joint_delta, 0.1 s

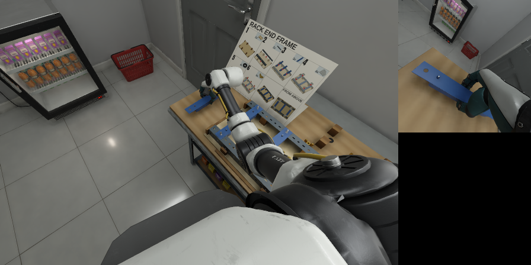R joints 28 16 69 27 -63 -20, 585 -338 52, 0 0 -100, 98 21 0, 30, tips 15 24 124, 25 68 125, 7 69 125, -10 41 57, -22 40 52. Torso joints 440. Base. Head -26 57. Camera 56 -35 709, 48 -23 -84, -44 -90 0

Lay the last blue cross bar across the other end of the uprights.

R504514573500430533486t504535487i497482495m499483493r500501499l500500500 B500500500
